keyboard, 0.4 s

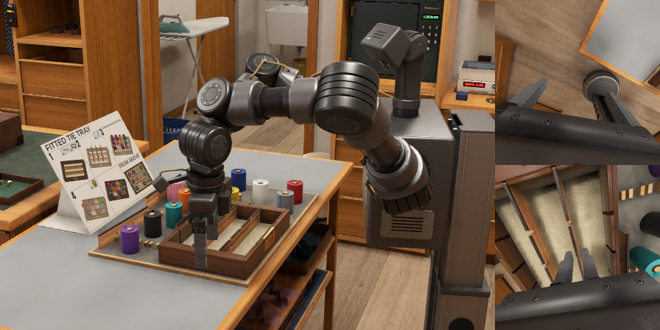R -100 796 1796, -1 100 0, -93 -1 37, 18. L -74 591 1191, 0 100 0, 12 0 99, 110. Base. Camera 894, 0 34 94, 100 0 0

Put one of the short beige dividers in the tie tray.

R> a29 r4 w78 x6
